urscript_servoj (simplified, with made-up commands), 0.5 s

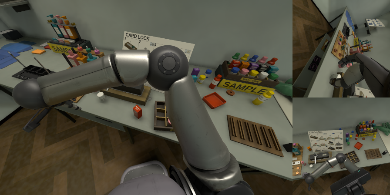R joints 128 -7 79 89 -92 -68 60, 422 224 147, 16 -20 -97, 81 58 1, 46, tips 12 10 104, 20 68 106, 6 68 105, -8 34 55. Torso joints 626. Base. Head -13 52. Camera 124 -16 492, 61 -14 -78, -22 -98 0
servoj([2.2414, -0.1294, 1.3756, 1.5493, -1.5997, -1.1899, 1.0483])
rq_move(111)
set_thumb([0.012, 0.010, 0.104])
set_index([0.020, 0.068, 0.106])
set_middle([0.006, 0.068, 0.105])
set_ring([-0.008, 0.034, 0.055])
set_torso([0.626])
set_base([0.000, 0.000, 0.0000])
set_head([-0.2203, 0.9014])

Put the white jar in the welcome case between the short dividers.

servoj([2.2112, -0.0456, 1.3280, 1.4974, -1.6338, -1.1078, 0.7158])
rq_move(108)
set_index([0.020, 0.069, 0.106])
set_middle([0.006, 0.069, 0.105])
set_ring([-0.009, 0.034, 0.055])
set_base([0.000, 0.000, 0.0001])
